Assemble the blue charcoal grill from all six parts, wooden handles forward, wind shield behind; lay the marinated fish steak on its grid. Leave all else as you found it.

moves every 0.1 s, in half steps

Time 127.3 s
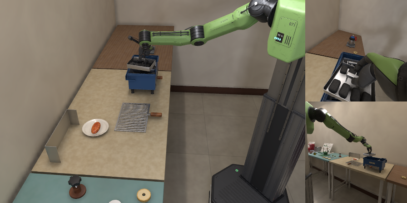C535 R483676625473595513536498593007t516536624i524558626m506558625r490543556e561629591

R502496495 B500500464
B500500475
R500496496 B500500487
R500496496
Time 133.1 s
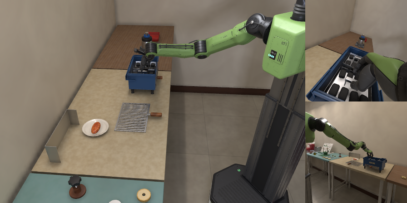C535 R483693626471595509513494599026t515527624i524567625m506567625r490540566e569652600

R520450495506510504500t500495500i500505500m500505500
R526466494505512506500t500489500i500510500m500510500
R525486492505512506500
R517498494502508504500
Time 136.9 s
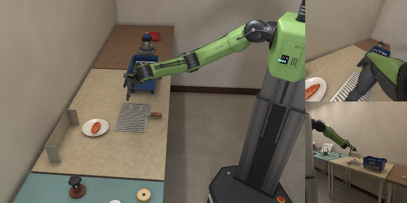C535 R465687544464593501480491598070t515488623i516601625m506544574r490540566e549653560

hold
hold
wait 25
R526518503502506504500t500506501i499498500
R552538506503512505500t500516501i499490500
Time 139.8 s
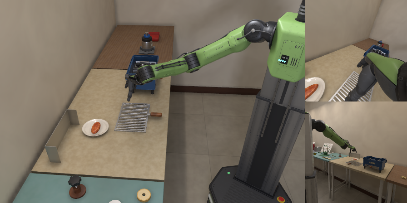C535 R468690545463593503483490598064t515492624i515598626m506544574r490540566e550653561

R573552509503516507500t500516501i499490500
R583556511502516508500t500514500i500492499
R588558513502516508500t500514500i500491499
R589558515500516509500t500507500i500489500
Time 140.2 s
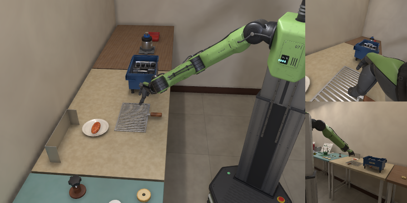C535 R485701548458590509495488599038t515512624i515585625m506544574r490540566e558660569

R582562514497514508500t500505500i500494500
R570566513495510504500t500503500i500495500
R539564508494506501500
R511556504492502497500t501509499i501490499m500500497r500500498
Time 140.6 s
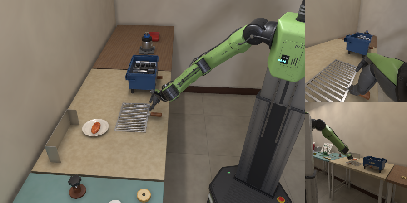C535 R497714551455589508501492600030t515516624i515578625m506544574r490540566e567665574

R497536499t500501500i500498500m500500499r500500501
Rt501509499i501491499m500500499r500500499
Rt500497501i500504501m500500502r500500501
hold
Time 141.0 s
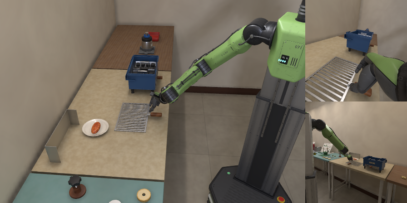C535 R497717550456590507501493600024t515520624i515574625m506543574r490540565e568667573

hold
Rt500498500
hold
R497500499
hold
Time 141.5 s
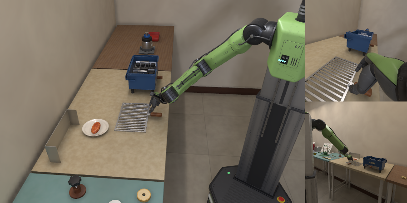C535 R496717550457590507501493600029t515516624i515577626m506544574r490540566e568667573

R500500500
hold
hold
R496530500495498498500
R494560501492498497500
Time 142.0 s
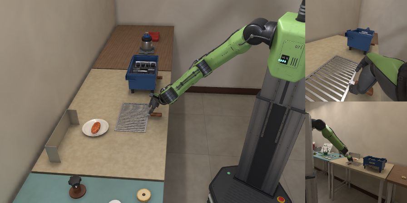C535 R496722550457590504500495600029t515516624i515577626m506544574r490540566e568667573

R495564503491498495500
R494550501494498496500t500505500i500494500
R496534500495498498500t500506499i500493499m500500499
R499522498t501520496i502480495m500500497r500501498
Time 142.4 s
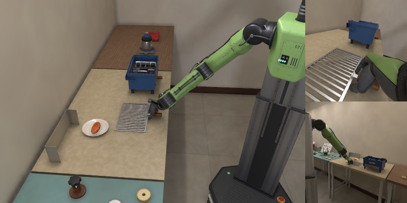C535 R495731551459591500499500600021t515522624i516571625m506544574r490540565e570670570

R500510500t500503500i500495499m501500500r500501500
Rt501511498i501488497m500500499r500500499
Rt502521493i503479493m500500497r500500498
Rt504536484i506466483r500500497
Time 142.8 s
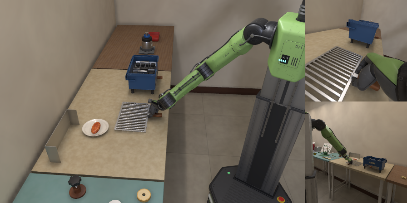C535 R495732551460592500499500600000t518538621i518553621m506544570r490542562e570670569

R499504498t503530485i505473485m500500497r500500497
Rt502529485i505474485m500500497r500501497
Rt502529484m500500497
Rt502530484i505475485m500500497r500501498
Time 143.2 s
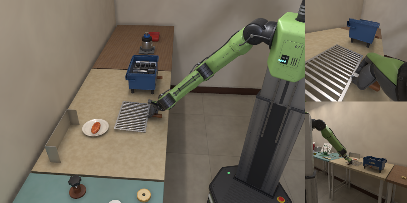C535 R495732550460592499499500600000t518541621i517550621m507544566r490544559e570670569

R501496502t503531483i506473484m500500497r500500498
hold
Rt502532483i506472482m500501498
R501490502
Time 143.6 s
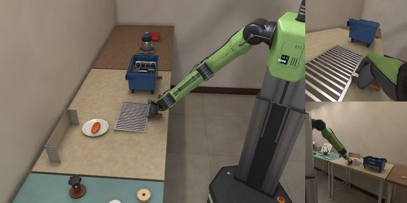C535 R495732550460592499499500600000t518540621i517550622m507545563r490544558e570670569

R501482502502502504500
R499470503504502505500
R500460500504500505500t502532482i507470481r500499498
R497452495504498505500
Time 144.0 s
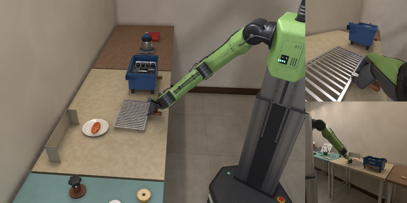C535 R494727550460591501499498600000t518541621i517550622m507545563r489544557e569669570

R493444486504494505500
R485440474502488504500
R480440463500484500500
R473442453499480498500
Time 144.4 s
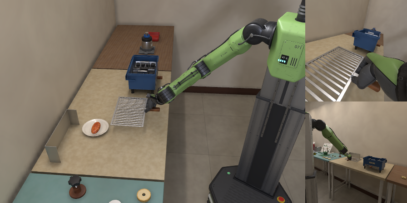C535 R491716543460592499490497599000t519541621i517550622m507545563r489544556e566667569

R471442448499476498500
R472442445497474499500
R472442447498474501500
R473444449498474501500
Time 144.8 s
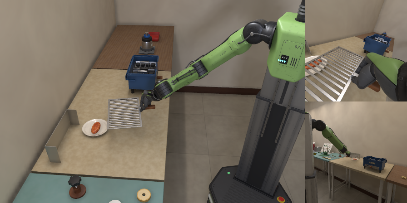C535 R484705531464593491472498596000t519541621i517550622m507545563r489544556e562665564

R475444448496474502500
R477444447497474504500
R478444449497474504500
R480448454499476503500t500532482i507470480
